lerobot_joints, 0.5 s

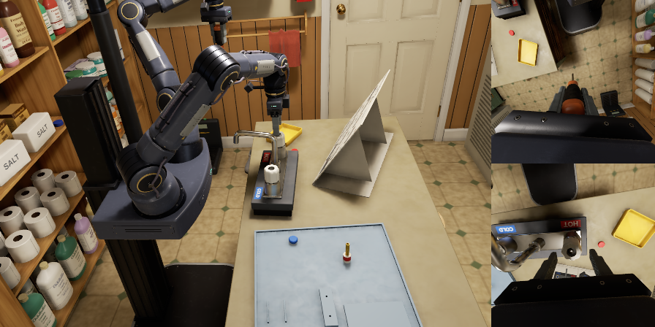R joints -34 55 22 76 -32 72 69, 413 148 179, 0 0 -100, 6 100 0, 62. L joints -23 -28 -38 89 -37 105 45, 188 492 381, 0 -1 -100, -94 34 -1, 29. Torso joints 574. Base. Camera 489 -1055 867, -14 81 -57, 99 10 -10
{"right_j1.pos": -34.1, "right_j2.pos": 54.7, "right_j3.pos": 21.9, "right_j4.pos": 75.8, "right_j5.pos": -32.4, "right_j6.pos": 71.6, "right_j7.pos": 69.0, "right_grip.pos": 57, "left_j1.pos": -22.7, "left_j2.pos": -27.9, "left_j3.pos": -38.1, "left_j4.pos": 88.9, "left_j5.pos": -37.4, "left_j6.pos": 104.8, "left_j7.pos": 44.7, "left_grip.pos": 26, "t1.pos": 574.2, "forward.pos": 0.0, "left.pos": 0.0, "turn_left.pos": 0.0}

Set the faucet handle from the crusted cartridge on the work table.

{"right_j1.pos": -33.7, "right_j2.pos": 54.3, "right_j3.pos": 21.9, "right_j4.pos": 76.5, "right_j5.pos": -32.4, "right_j6.pos": 71.1, "right_j7.pos": 69.0, "right_grip.pos": 57, "left_j1.pos": -22.7, "left_j2.pos": -27.8, "left_j3.pos": -37.9, "left_j4.pos": 89.1, "left_j5.pos": -37.2, "left_j6.pos": 104.8, "left_j7.pos": 45.1, "left_grip.pos": 0, "t1.pos": 574.3, "forward.pos": -0.1, "left.pos": 0.0, "turn_left.pos": 0.0}
